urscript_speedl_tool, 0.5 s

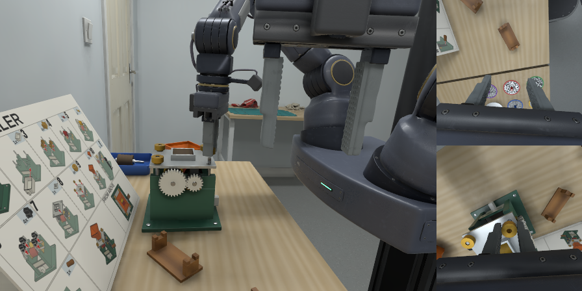R -7 169 579, 0 100 0, -23 0 -97, 25. L 82 53 237, 0 100 0, 99 0 -12, 60. Base. Camera 345, 2 27 96, 100 -6 0

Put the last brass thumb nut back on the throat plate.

speedl(in_tool([0.001, 0.001, 0.019, 0.00, 0.00, 0.00]), a=5) # right
rq_move(228) # right
speedl(in_tool([0.000, 0.000, 0.000, 0.00, 0.00, 0.00]), a=5) # left
rq_move(117) # left
set_base([0.000, 0.000, 0.000])
